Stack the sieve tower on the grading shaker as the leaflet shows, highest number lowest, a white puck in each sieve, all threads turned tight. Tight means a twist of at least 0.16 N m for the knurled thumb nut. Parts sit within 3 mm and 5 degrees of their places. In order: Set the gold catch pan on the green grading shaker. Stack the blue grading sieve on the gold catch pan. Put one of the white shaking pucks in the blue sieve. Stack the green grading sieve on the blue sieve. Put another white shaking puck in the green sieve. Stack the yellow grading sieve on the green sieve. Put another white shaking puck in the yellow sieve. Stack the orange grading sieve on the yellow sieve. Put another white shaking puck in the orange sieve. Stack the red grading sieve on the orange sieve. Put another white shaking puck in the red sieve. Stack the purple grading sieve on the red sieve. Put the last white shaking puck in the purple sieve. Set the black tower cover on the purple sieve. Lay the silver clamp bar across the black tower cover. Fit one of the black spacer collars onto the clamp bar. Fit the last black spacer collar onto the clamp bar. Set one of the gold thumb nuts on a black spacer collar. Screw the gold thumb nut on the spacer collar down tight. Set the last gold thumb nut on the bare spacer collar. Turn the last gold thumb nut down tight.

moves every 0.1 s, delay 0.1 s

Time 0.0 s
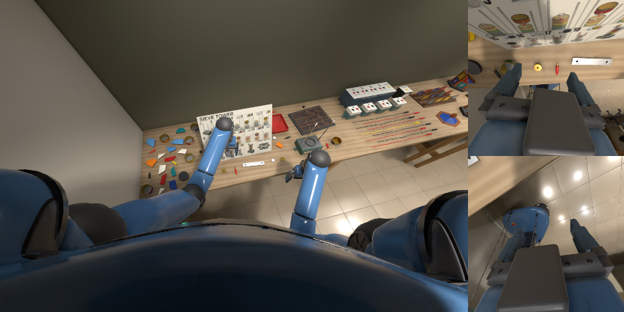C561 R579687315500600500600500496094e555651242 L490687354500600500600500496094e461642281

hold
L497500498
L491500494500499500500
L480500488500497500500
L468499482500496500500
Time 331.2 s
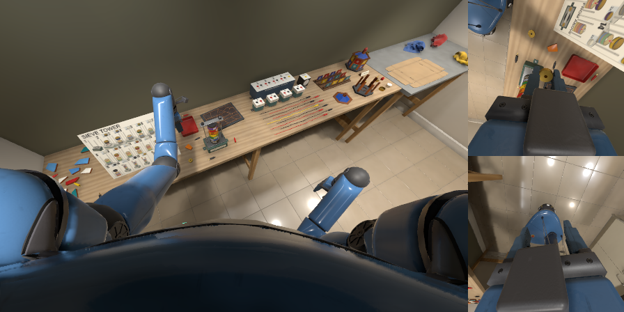C561 R607687296500600500574500432068e555651240 L428664381500600500439499579026e437628303

L552477523500486499500
L555481522500487499500
L557487520500488500500
L558491518501488500500
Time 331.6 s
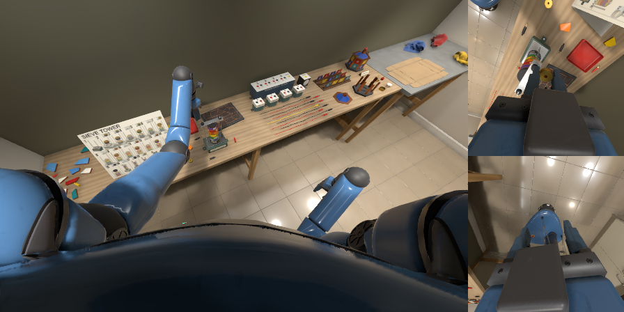C561 R607687296500600500574500432068e555651240 L455654392500600500422500563026e451616316

L556496516501489500500
L551500514500491500500
L538505510500493499500
L524509507501496499500
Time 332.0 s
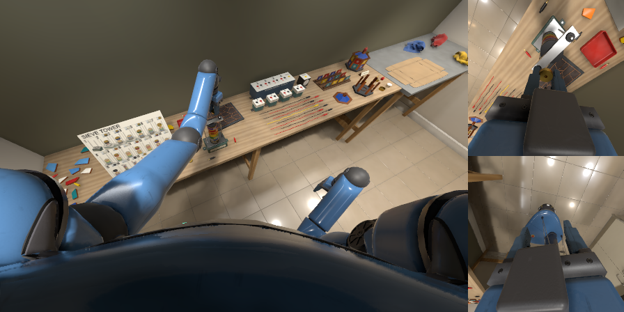C561 R607687296500600500574500432068e555651240 L475653398499600500415500552026e459608320

L510510503
L502508501
L499506500
L499504500
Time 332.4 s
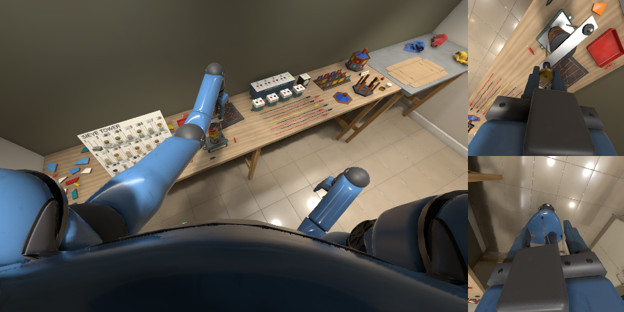C561 R607687296500600500574500432068e555651240 L479658400500600500414500550026e463605321

L499503499
L500502499
L500501500
hold
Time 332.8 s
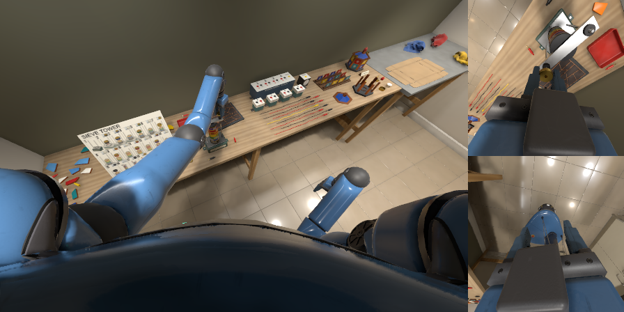C561 R607687296500600500574500432068e555651240 L479659400500600500414500550026e463605321

hold
hold
L500501499
hold
L500503500
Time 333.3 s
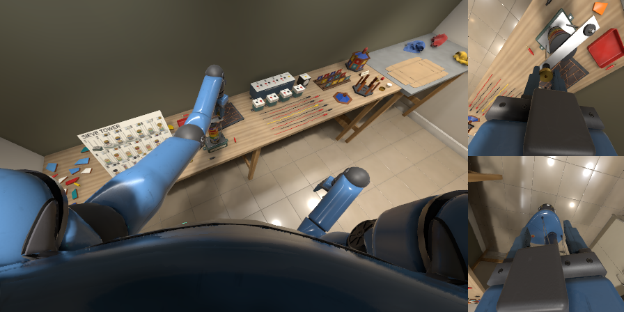C561 R607687296500600500574500432068e555651240 L479659400500600500414500550026e463605321

L500504500
L499504500
L499504500
L500504500
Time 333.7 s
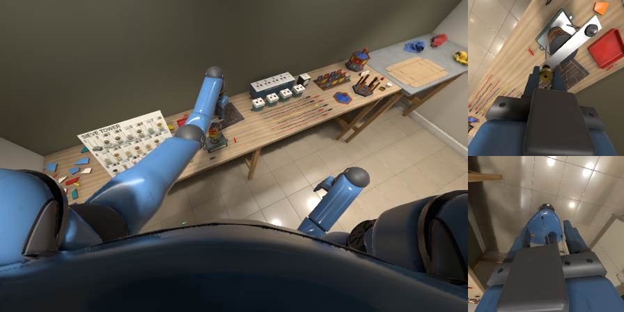C561 R607687296500600500574500432068e555651240 L479661400500600500414500550026e463605321

L500504500
L500502500
hold
hold
L500500500500514500500
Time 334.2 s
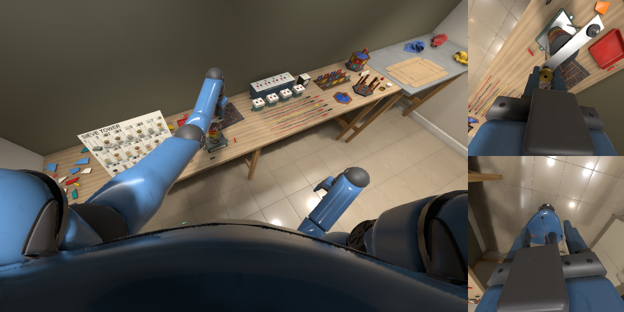C561 R607687296500600500574500432068e555651240 L479662400500600500414500550026e463605321

L500500499500530500500
L500500499500543500500
L500500499500552500500
L500500499500556500500
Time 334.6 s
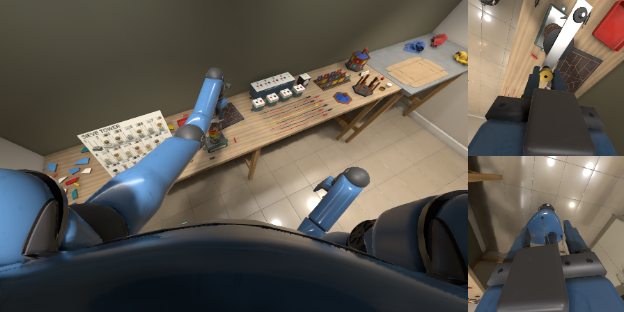C561 R607687296500600500574500432068e555651240 L479662400500600500440500580026e463605321

L500500499500556501500
L500500499500557501500
L500500499500557500500
L500500499500557500500
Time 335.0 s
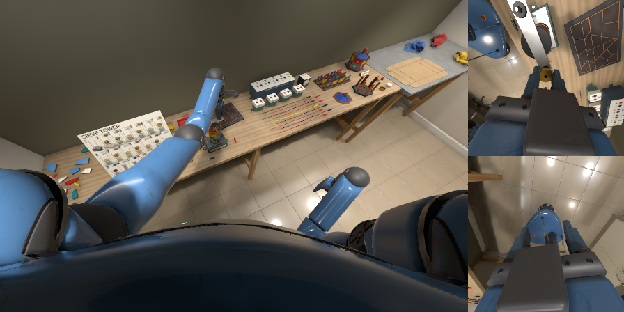C561 R607687296500600500574500432068e555651240 L479663400500600500521500598026e463605321

L500500499500556500500
L499500499500556500500
L499500499500557500500
L499500499500557500500
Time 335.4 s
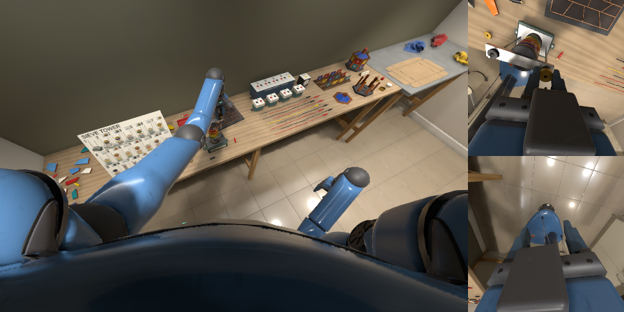C561 R607687296500600500574500432068e555651240 L479663399500600500593500538026e463605321

L499500499500557500500
L499500499500556500500
L499500499500557500500
L499500499500557500500
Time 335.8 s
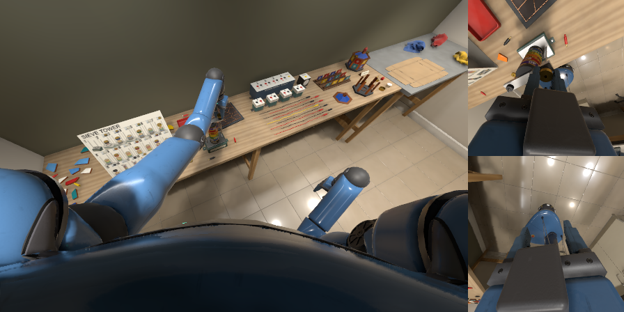C561 R607687296500600500574500432068e555651240 L479663400500600500589500454026e463606321

L499500499500556500500
L499500499500556500500
L499500499500557500500
L499500499500557500500
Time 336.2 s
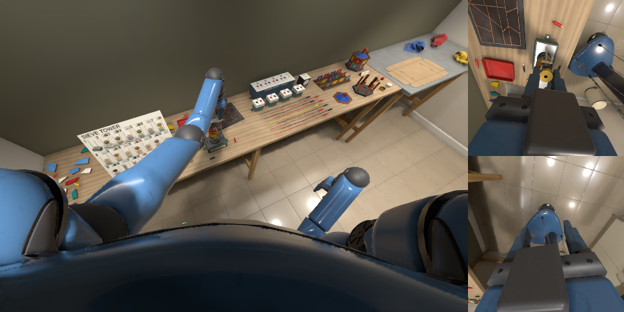C561 R607687296500600500574500432068e555651240 L479663400500600500523500403026e462605321

L499500499500557501500
L499500500500557501500
L499500500500556500500
L499500500500557500500
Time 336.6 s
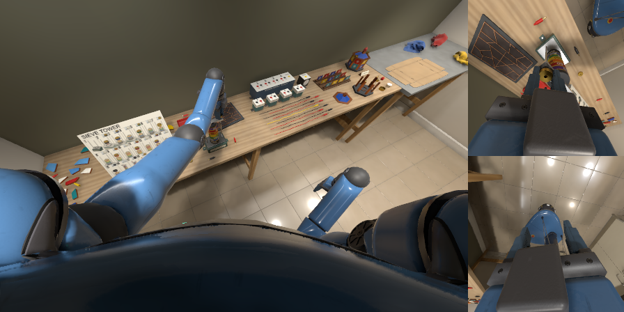C561 R607687296500600500574500432068e555651240 L479663400500600500441500419026e463605321

L499500500500555500500
L500500500500547500500
L500500500500536500500
L499500500500520500500
